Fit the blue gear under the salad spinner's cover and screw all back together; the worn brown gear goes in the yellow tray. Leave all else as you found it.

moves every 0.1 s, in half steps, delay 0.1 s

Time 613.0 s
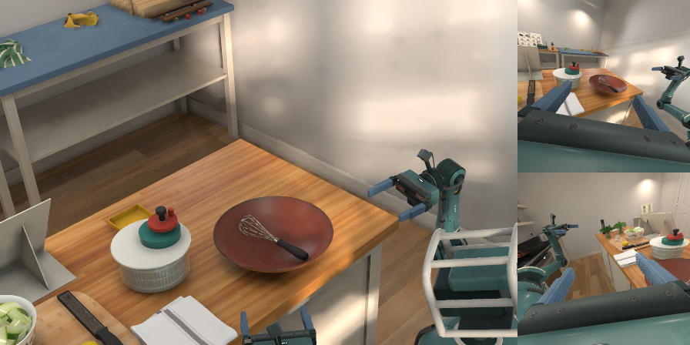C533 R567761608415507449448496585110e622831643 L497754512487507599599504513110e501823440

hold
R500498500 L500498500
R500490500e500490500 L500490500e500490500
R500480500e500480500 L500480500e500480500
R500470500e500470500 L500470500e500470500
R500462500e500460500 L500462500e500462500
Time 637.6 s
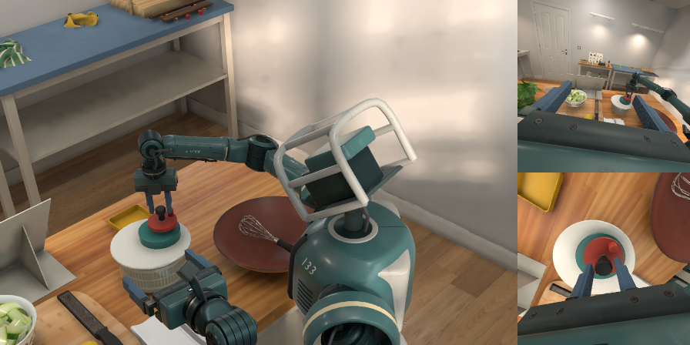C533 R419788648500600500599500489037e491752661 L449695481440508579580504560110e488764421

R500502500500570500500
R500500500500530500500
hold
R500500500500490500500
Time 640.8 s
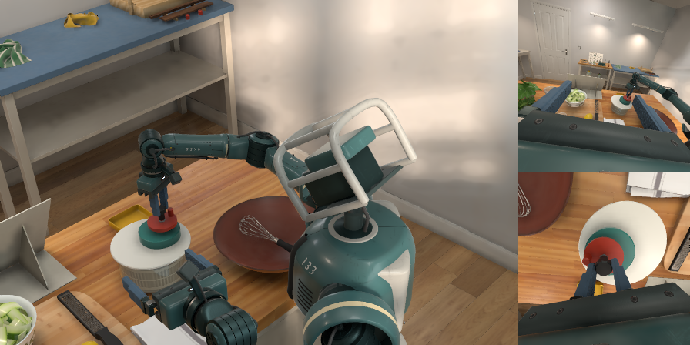C533 R419788648500600500455500411032e491749661 L449695481439508579580504560110e488764421

hold
hold
hold
hold
R500500500500544500500
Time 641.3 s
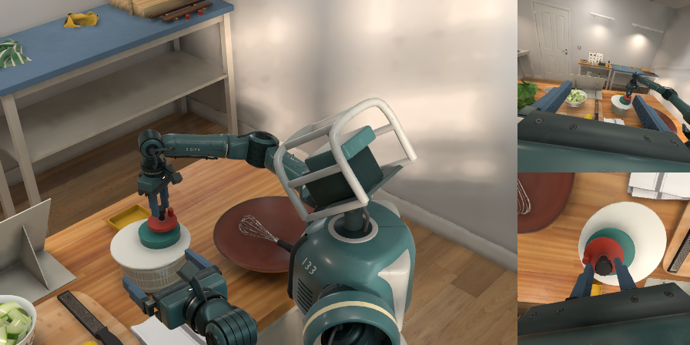C533 R419788648500600500456500410037e491749661 L449695481439507579580504560110e488764421

R500500500501590502500
R500500500501612502500
R500500500500614500500
R500500500500614500500
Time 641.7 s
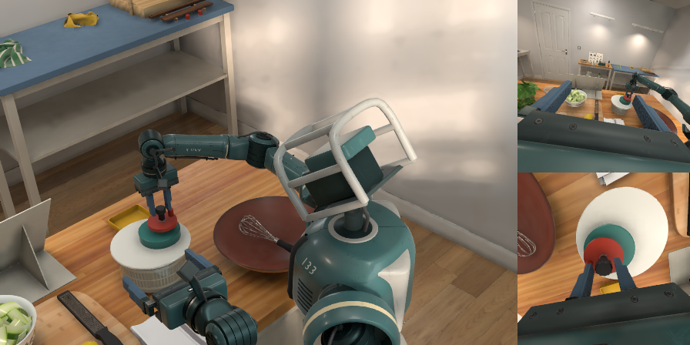C533 R419788648500600500413500451037e491749661 L449695481439507579580504560110e488764421

R500500500498612501500
R500500500498612501500
R500500500498612501500
R500500500500614500500
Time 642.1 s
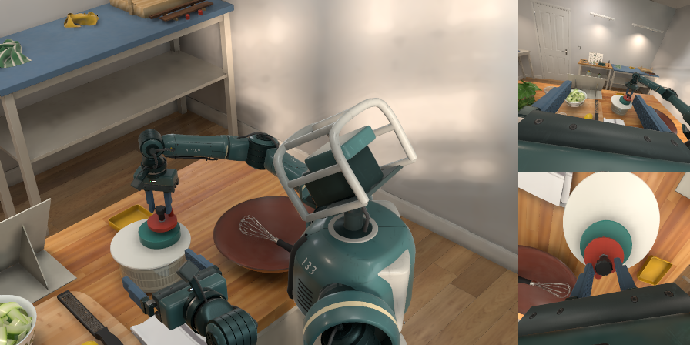C533 R419788648500600500405500530037e491750661 L449695481439507579580504560110e488764421

R500500500500614500500
R500500500500614500500
R500500500500614500500
R500500500500612500500e500498500
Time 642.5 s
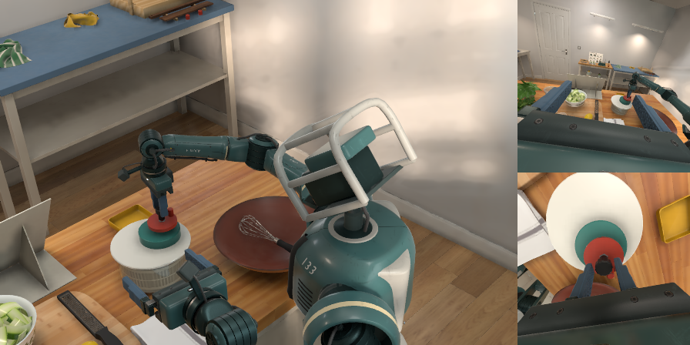C533 R419788648500600500456500590037e491751661 L449695481439508579580504560110e488764421

R500500500500612500500
R500500500501612502500
R500500500500612500500
R500500500500614500500
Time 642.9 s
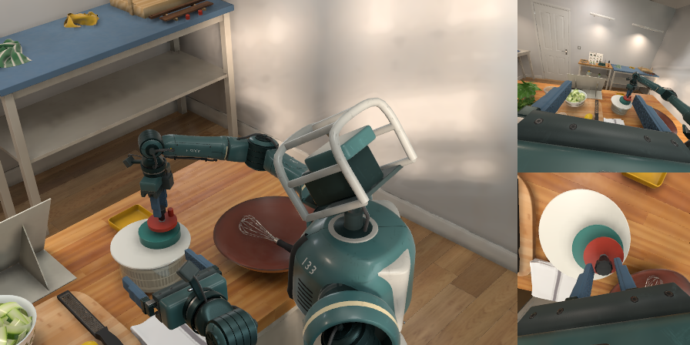C533 R419788648500600500534500594037e491751661 L449695481439507579580504560110e488764421

R500500500498614501500
R499500498501614502500
R500500500500614500500
R500500500500612500500
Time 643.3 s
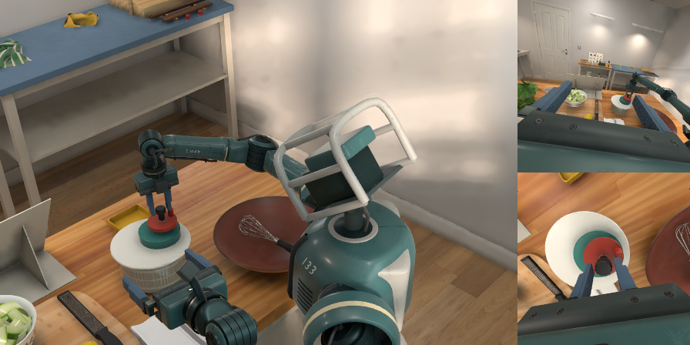C533 R419788648500600500592500539037e491752661 L449695481439508579580504560110e488764421

R500500500498612501500e501498502
R500500500500612500500
R500500500500606500463
R500500500500570500500
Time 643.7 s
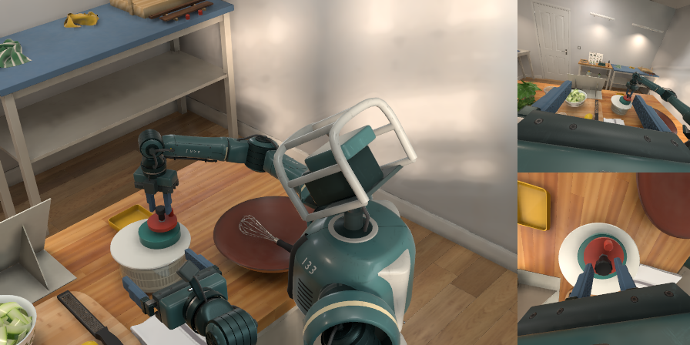C533 R419788648500600500592500461037e490752661 L449695481439507579580504560110e488764421

R500500500500530500500
hold
R500500500500490500500
R500500500500452500500
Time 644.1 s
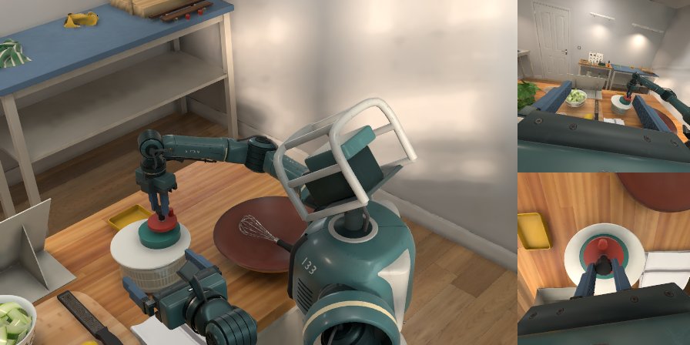C533 R419788648500600500581500442028e490752661 L449695481439508579580504560110e488764421

R500500500500412500500
R500500500500392500500
R500500500500388500500
R500500500500386500500
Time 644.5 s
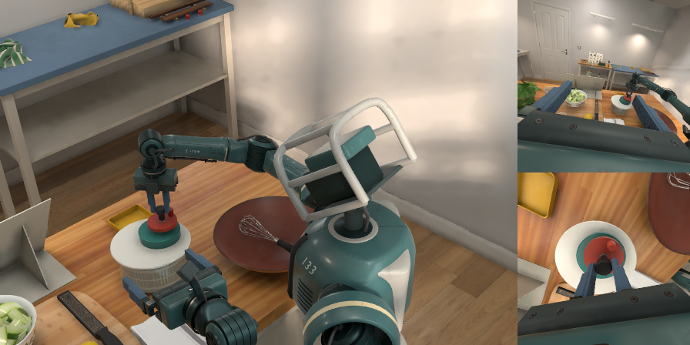C533 R419788648500600500600500499028e490752661 L449695481439507579580504560110e488764421

R500500500500386500500
R500500500500386500500
R500500500502386499500
R500500500502386499500
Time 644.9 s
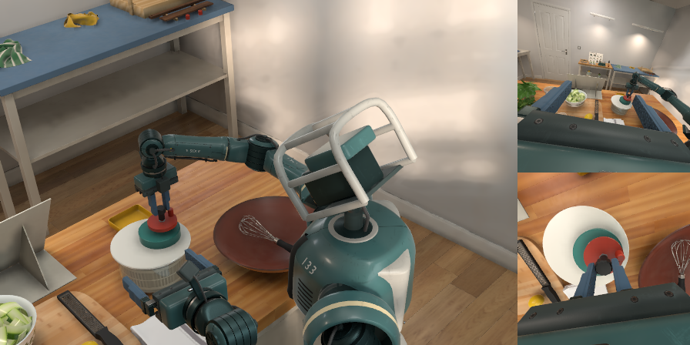C533 R419788648500600500569500573028e491752661 L449695481439507579580504560110e488764421

R500500500502386499500
R500500500502388499500
R500500500502388499500
R500500500502386499500
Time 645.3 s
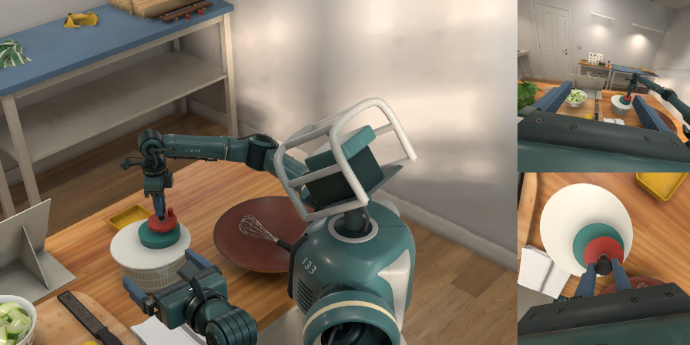C533 R419788648500600499495501600028e491751661 L449695481439508579580504560110e488764421

R500500500502386499500
R500500500503386500500
R500500500503386500500
R500500500502388499500
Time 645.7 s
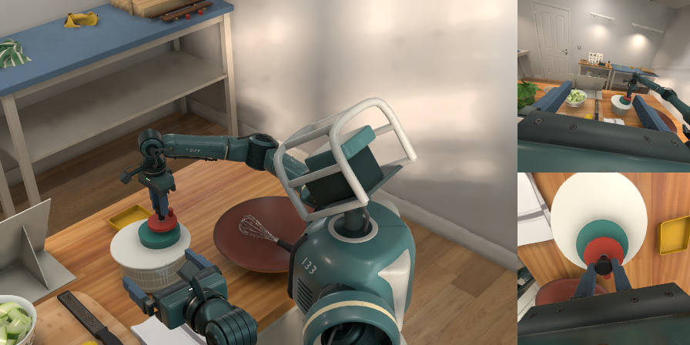C533 R419788648500600500424500565028e491751661 L449695481439508579580504560110e488764421

R500500500500388500500
R500500500501386502500
R500500500500386500500e503488503
R500500500500388500500
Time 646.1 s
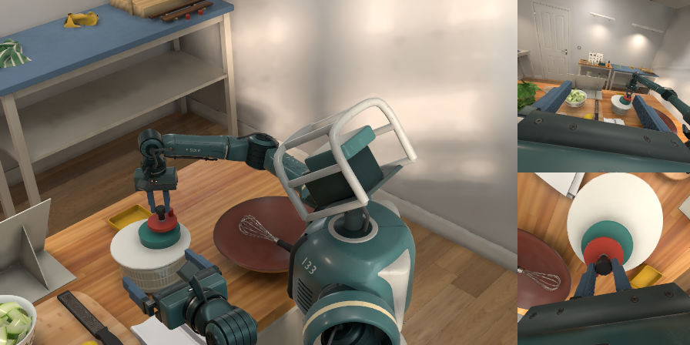C533 R419788648500600500401500490028e491750661 L449695481439508579580504560110e488764421

R500500500500386500500
R500500500500386500500
R500500500500394500500
R500496500500432500500
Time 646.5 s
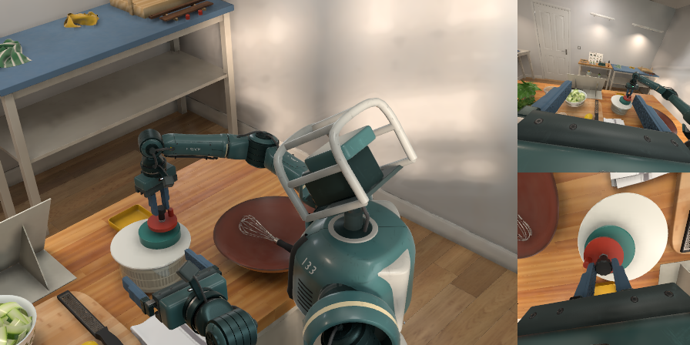C533 R419788648500600500439500421028e491749661 L449695481439508579580504560110e488764421

R500492500
R500492500
hold
hold
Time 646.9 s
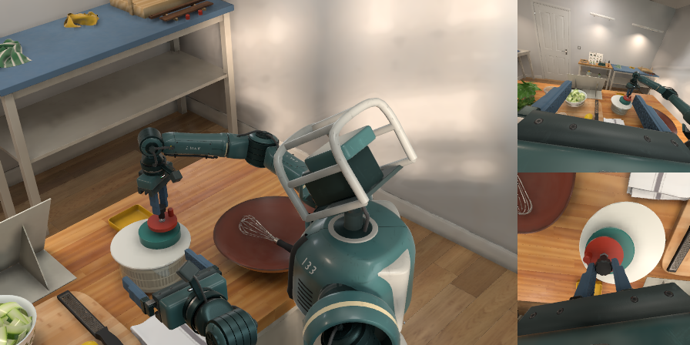C533 R419787648500600500456500410028e491749661 L449695481439507579580504560110e488764421

hold
R500482500
R503464497500498500500
R517448483500496500500
R536450466500492500500
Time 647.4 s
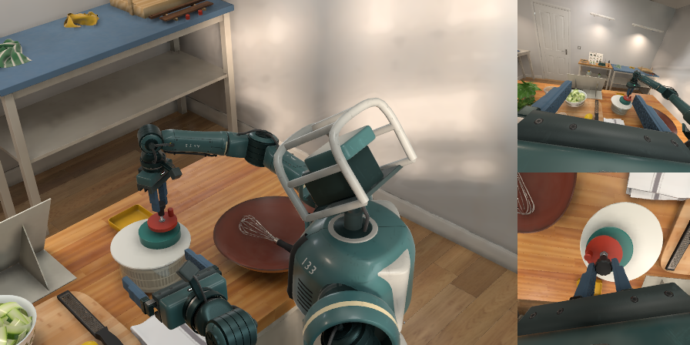C533 R419783648500600500456500410028e491747661 L449695481439508579580504560110e488764421

R557472446500490500500
R571506435500486500500
R573540434499484498500
R565562440499484498500
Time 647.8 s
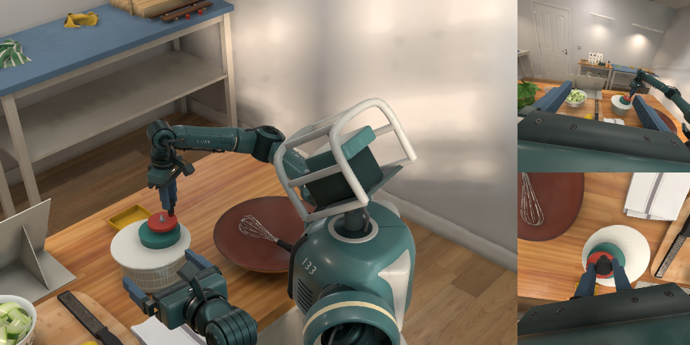C533 R430778638499600500463500407028e496747664 L449695481440507579580504560110e488764421

R560578447499484498500
R554584452499484498500
R552588453499484498500
R551588451499484498500
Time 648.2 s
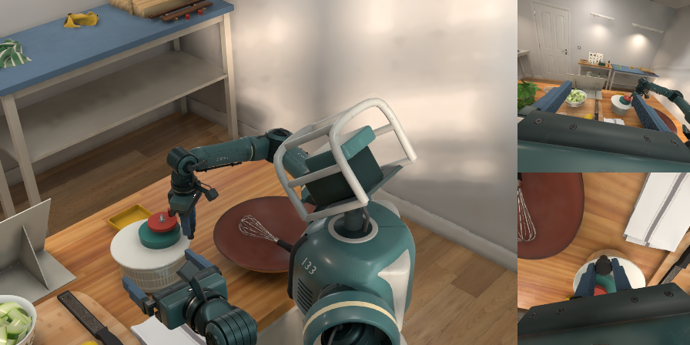C533 R442792627500600500474500403028e503751668 L449695481440508579580504560110e488764421

R551588451499484498500
R549586453500484500500
R549584456500486500500
R546582458500486500500
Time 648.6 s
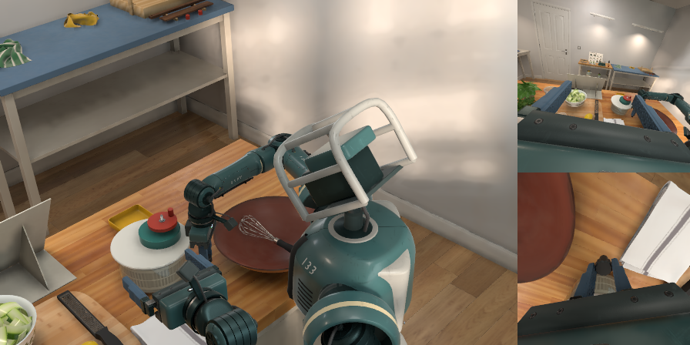C533 R453810617500600500485500401028e506756669 L449695481440508579580504560110e488764421

R533576471497490500500e500518497
R519568482497494500500e497514497
R508552494500498500500
R503536497
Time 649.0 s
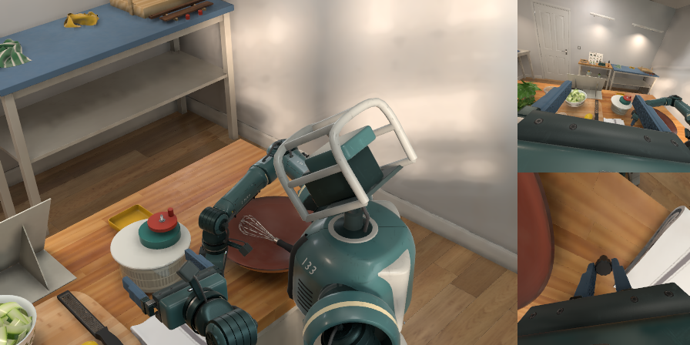C533 R460826610500600499493499400028e506760668 L449695481439507579580504560110e488764421

R500518500
hold
hold
hold
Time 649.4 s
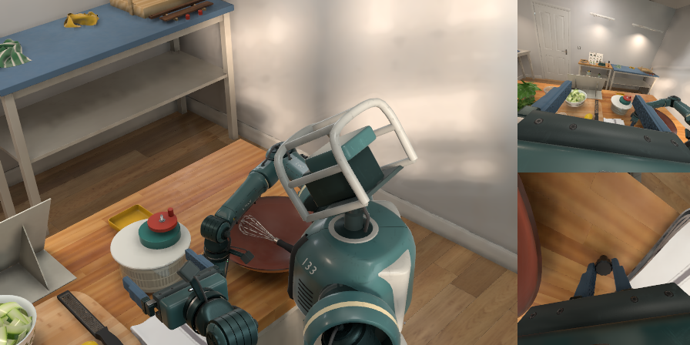C533 R460831610500600500493500400028e506762668 L449695481439507579580504560110e488764421

R500502500500500500513
R498498501500500500518
hold
hold
hold
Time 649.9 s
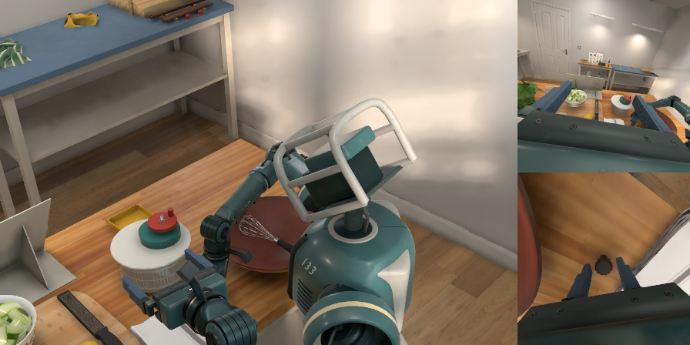C533 R460830610500600500493500400046e506762668 L449695481439508579580504560110e488764421

R500496500
R500482500
R498462501500504500503
R491436508500526503500
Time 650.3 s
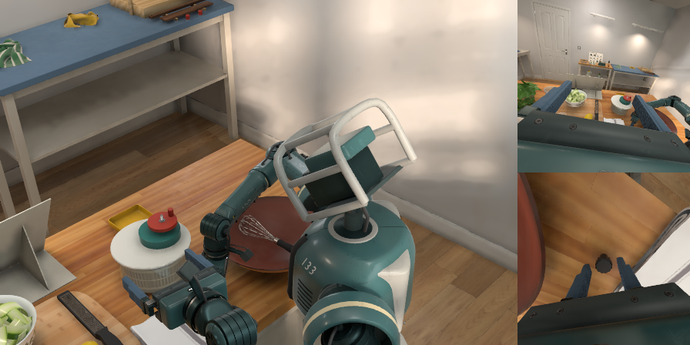C533 R460828610500600500493500400047e506761668 L449695481439508579580504560110e488764421

R481422515498550507506
R473426524498574510500
R469438528499590511506
R465446530497596513500
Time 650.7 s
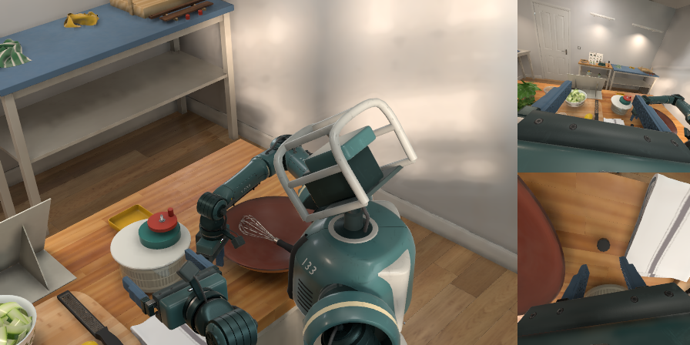C533 R456813614495600500454498411060e508757670 L449695481439507579580504560110e488764421

R464448532496598514506
R465448533494598515500
R465448533493596513506
R464448532490596516500e503480503
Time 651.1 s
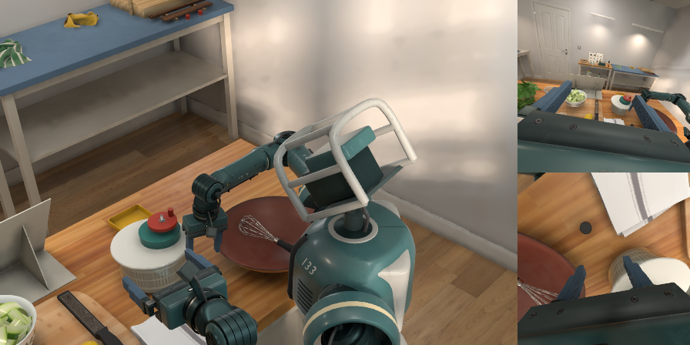C533 R449802620486599504408489462072e510754670 L449695481439507579580504560110e488764421

R465448530488596517506e501482502
R465448533487596518500
R465450533487596518505
R461454534485596520500
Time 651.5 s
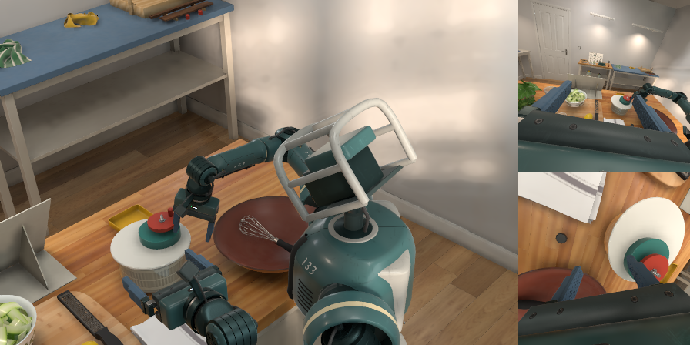C533 R441791627478597507407477530084e510751671 L449695481439507579580504560110e488764421

R459462535482594519506
R456476541479594522500
R451488544478594523506
R448494547476592524500
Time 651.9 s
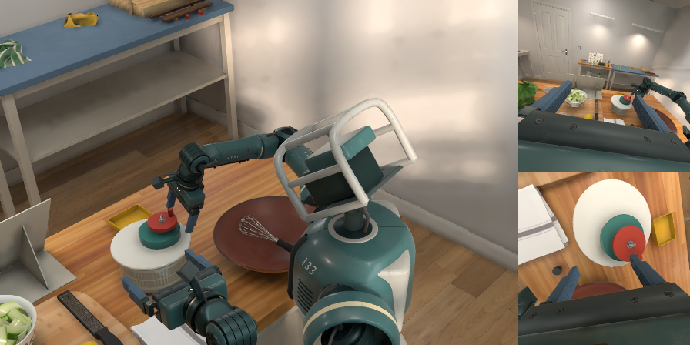C533 R433785635471595512452474584095e508751670 L449695481439507579580504560110e488764421

R448494547474590526505
R452496546473584527500
R457498542473578524500
R468502533479560519500e496500498
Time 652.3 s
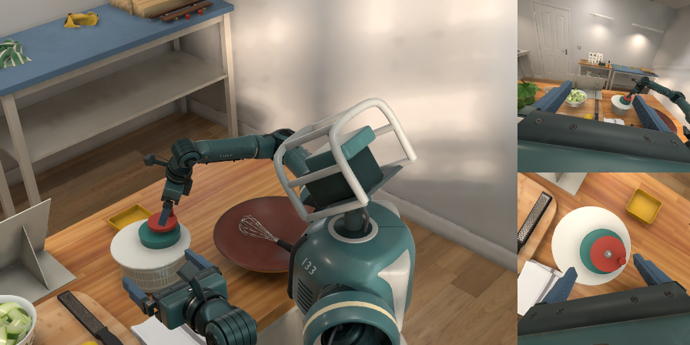C533 R422784645463592516515489598102e507752670 L449695481439508579580504560110e488764421

R478504520487540513500e497494500
R488502510493520508500e500498500
R495500504497508503503
hold
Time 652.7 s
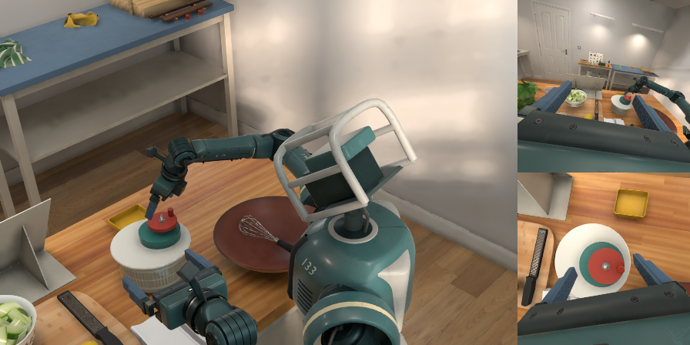C533 R418784649460590517540500592102e506752669 L449695481439508579580504560110e488764421

hold
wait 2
R502518499
R502536499500498500500
R502550499
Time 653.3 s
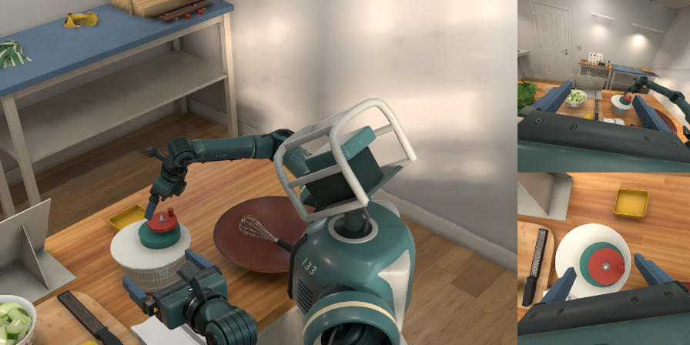C533 R418785648460590517541500591105e506752669 L449695481439507579580504560110e488764421

R501552502
R501544502
R500532500
R500516500
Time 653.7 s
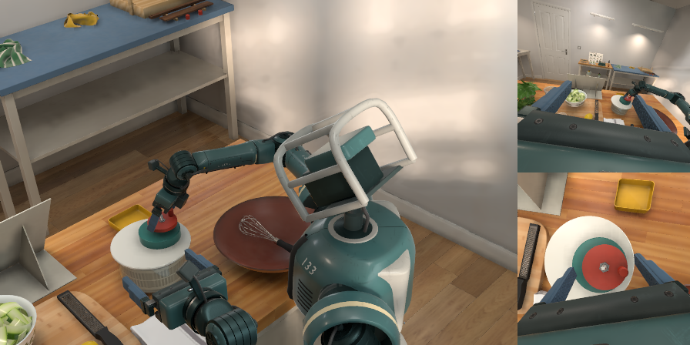C533 R418795649460590517540500592105e508755670 L449695481439508579580504560110e488764421

hold
hold
R499500498500500500460
R499500498500500500460
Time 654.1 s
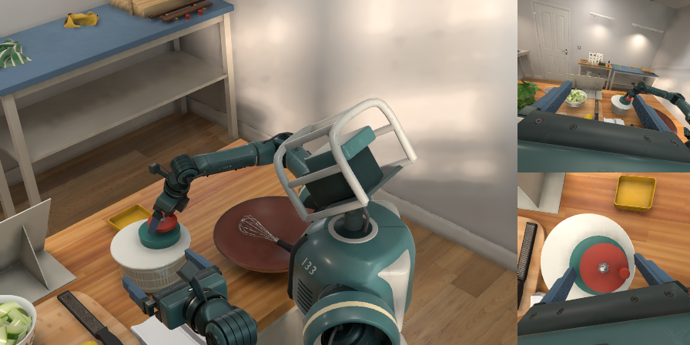C533 R418797649460590517540500592105e508755670 L449695481439508579580504560110e488764421

R500500500500500500460
R500498500500500500460
R500498500500500500460
R500500500500500500490
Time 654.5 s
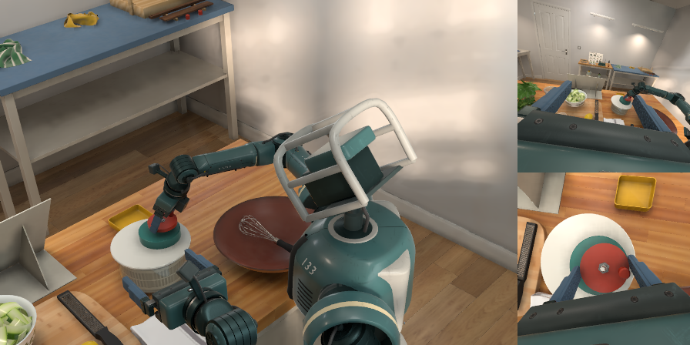C533 R418797648460590517540500592083e508755670 L449695481439508579580504560110e488764421

R500500500500500500490
R500500500500500500490
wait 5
R500484500
R500464500
R500440500
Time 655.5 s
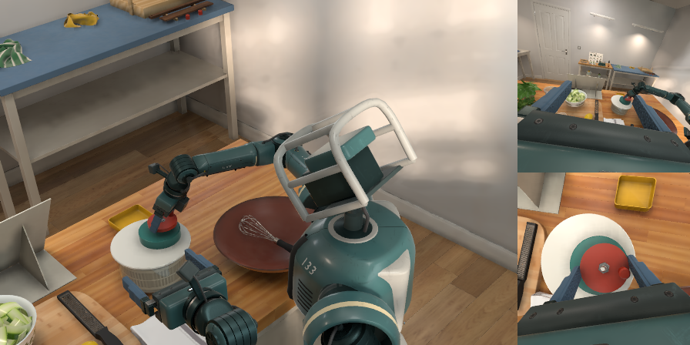C533 R418796648460590517540500592082e508755670 L449695481439508579580504560110e488764421

R501428504
R506434523500504500500
R510454548500508500500
R516490574500510500500
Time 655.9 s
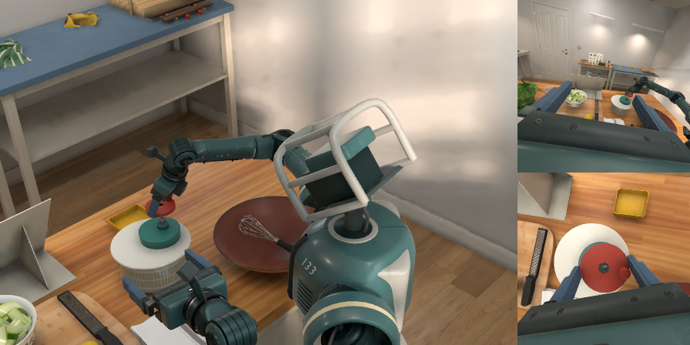C533 R419783650460590518541500591082e507752670 L449695481439507579580504560110e488764421

R519526590500512500500
R518552593500516500500
R518562586500516500500
R518570580502516499500
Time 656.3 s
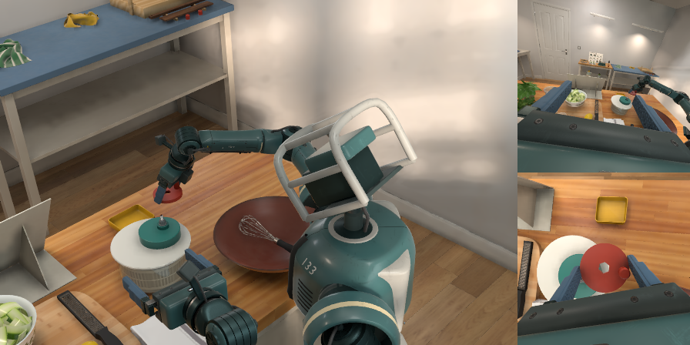C533 R422786667462590520549501587082e514752672 L449695481439508579580504560110e488764421

R517576576502516499500
R515580570500516500500
R514584566500514500500
R515586563501514502500
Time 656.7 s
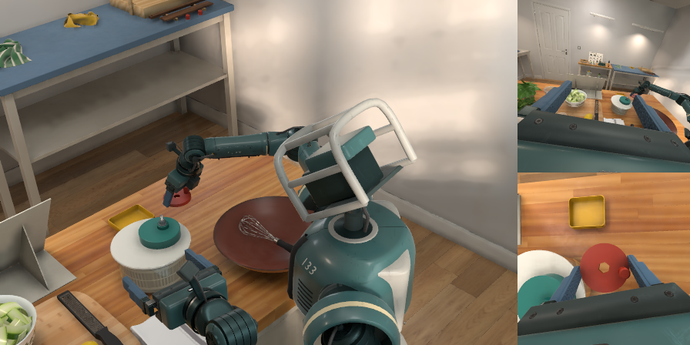C533 R426802683465591525558500581082e519753673 L449695481439508579580504560110e488764421

R514588558501514502500
R511586555501514502500
R510584548500514500500e483514495
R508576535500510500500
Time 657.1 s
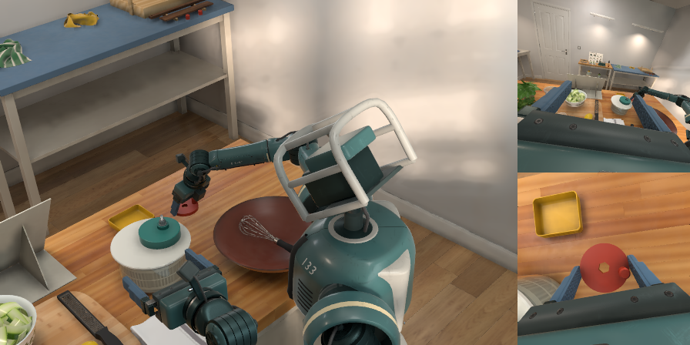C533 R428820695468590528566500575082e519756673 L449695481439508579580504560110e488764421

R502564519
R502550506
R500534500
R502516499
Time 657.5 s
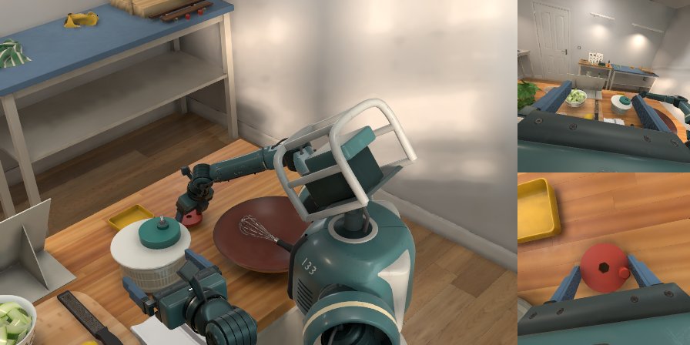C533 R429834700469590530570500572082e516759672 L449695481439508579580504560110e488764421

hold
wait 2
R500500500
R500500500500500500518
R500498500
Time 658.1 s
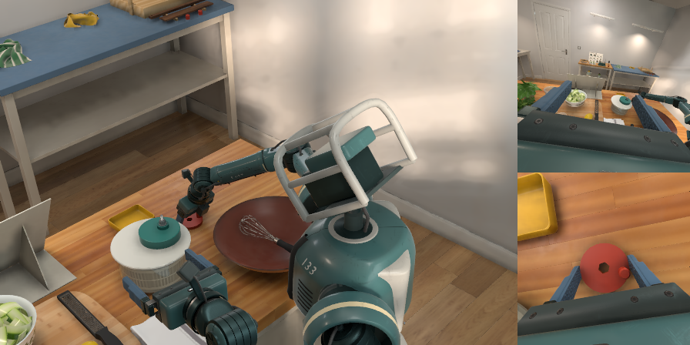C533 R429836700469590530570500572082e516760671 L449695481439507579580504560110e488764421

hold
hold
R500496500
R500482500
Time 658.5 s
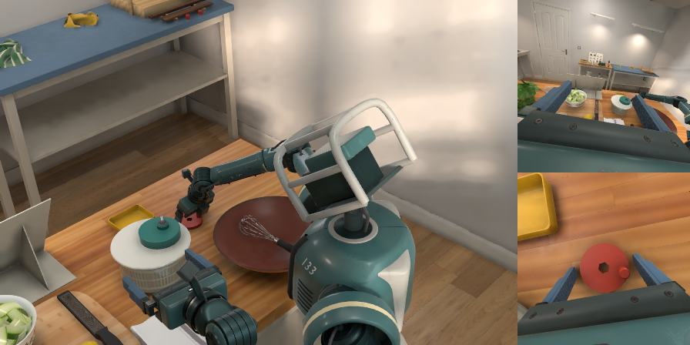C533 R429836700469590530570500572100e516760671 L449695481439508579580504560110e488764421

R500464500
R499440498
R498422491499500498494
R494410477499496498500
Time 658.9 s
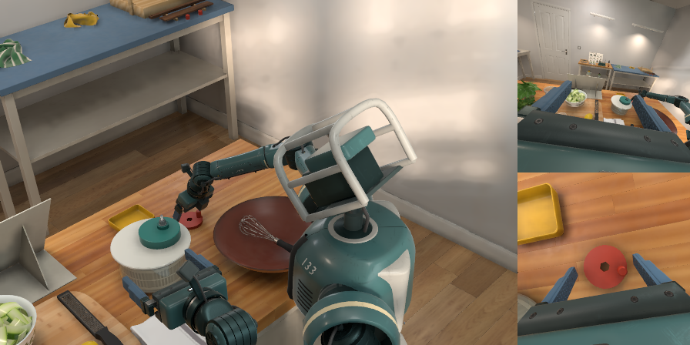C533 R429829700469590530570500572100e518758672 L449695481439507579580504560110e488764421

R490410459500490500486
R488414443500486500500
R487416433499484498493
R484420426499484498500
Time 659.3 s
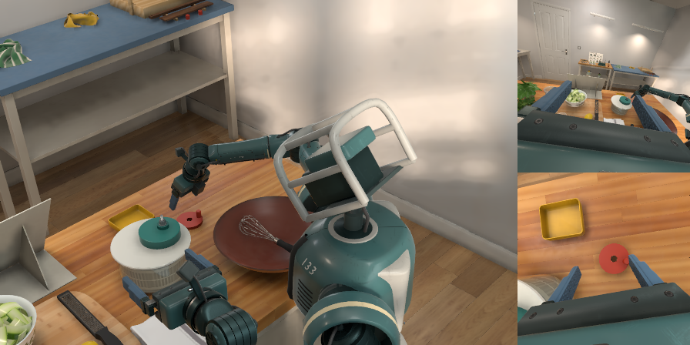C533 R428810693467590528565500576086e520753673 L449695481439507579580504560110e488764421

R483422421500484500492
R482426420500484500500
R483430419500484500492
R481438413500484500500
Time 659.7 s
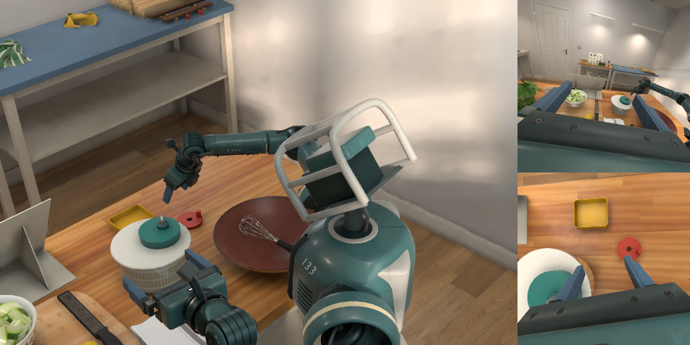C533 R424794677464590524556500583071e518752673 L449695481439507579580504560110e488764421

R482452407500484500494
R482478407500484500500e463500489
R481502413500486500497e464502488
R486518434500490500500e475502492
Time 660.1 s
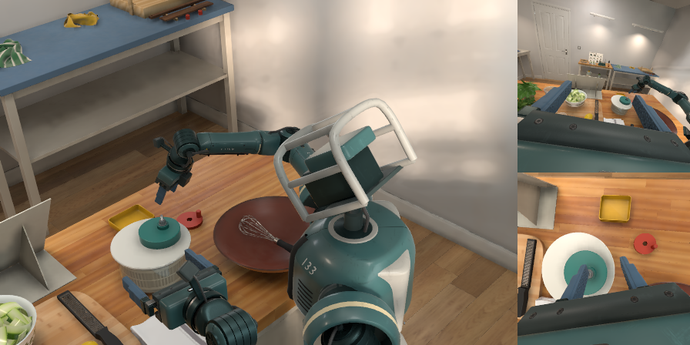C533 R421784658461590520546500589057e511752671 L449695481439508579580504560110e488764421

R491524461500492500500e485504494
R497516484e496504498
R499508496e500502500
Re500500500
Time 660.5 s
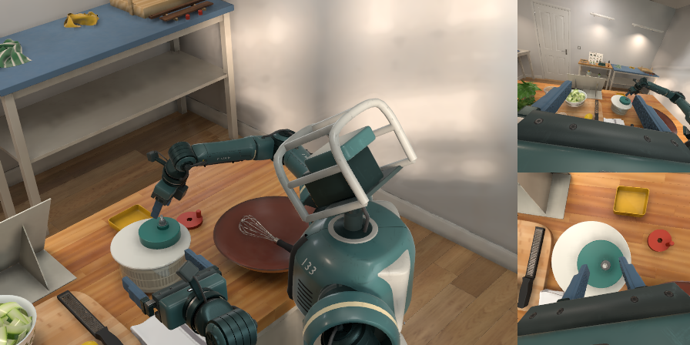C533 R419787648461590518540499591054e507752670 L449695481439508579580504560110e488764421

hold
hold
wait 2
R501500502
hold
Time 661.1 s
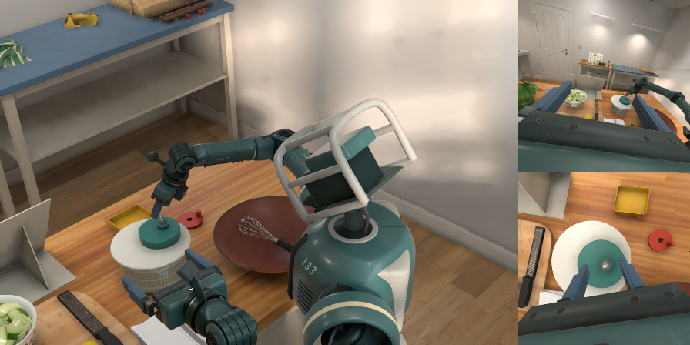C533 R419788648460590518540500591054e507752670 L449695481439507579580504560110e488764421

hold
hold
R500516500
R500532500
R500548500
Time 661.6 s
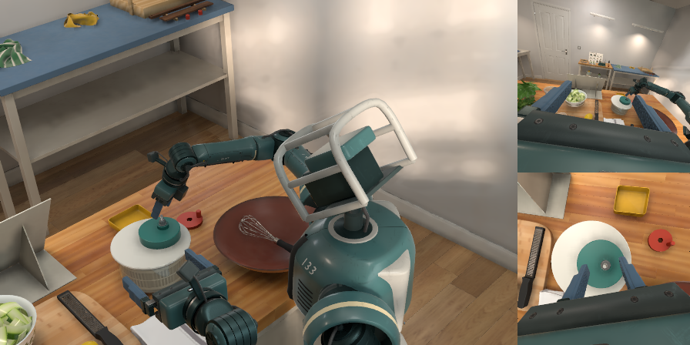C533 R419789648460590518540500591054e507753670 L449695481439507579580504560110e488764421

R500552500
R500544500
R500530500
R500514500
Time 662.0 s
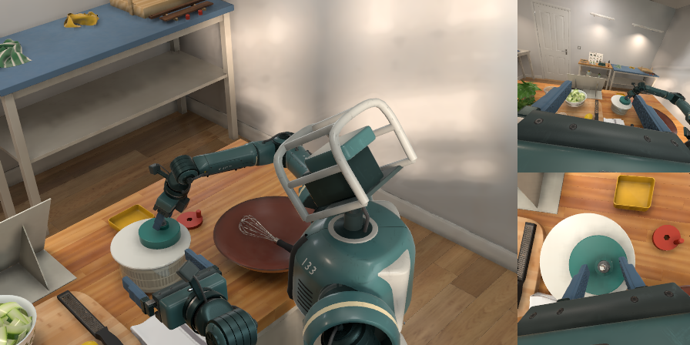C533 R419798648461590518540499591054e508755670 L449695481439508579580504560110e488764421

hold
R500500500
R500500500500500500460
R500500500500500500460
